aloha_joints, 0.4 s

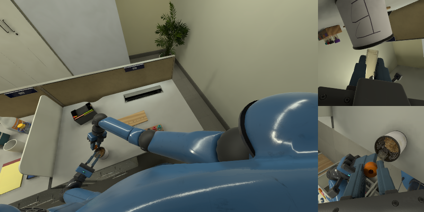R joints -46 39 49 35 -80 -167, 412 306 182, -30 50 -81, 38 -72 -59, 26. L joints 63 -3 68 78 -101 34, 376 327 116, 74 -67 -11, 62 61 48, 22. Torso joints 758. Base. Camera 98 -23 922, 53 -19 -83, -33 -94 0
[1.103, -0.053, 1.190, 1.357, -1.763, 0.596, 0.23, -0.798, 0.674, 0.862, 0.613, -1.390, -2.910, 0.27, 0.758, 0.000, 0.000, 0.000]

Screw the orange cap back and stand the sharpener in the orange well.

[1.116, -0.080, 1.221, 1.347, -1.779, -0.164, 0.15, -0.798, 0.674, 0.861, 0.613, -1.389, -2.910, 0.19, 0.758, 0.000, 0.000, 0.000]
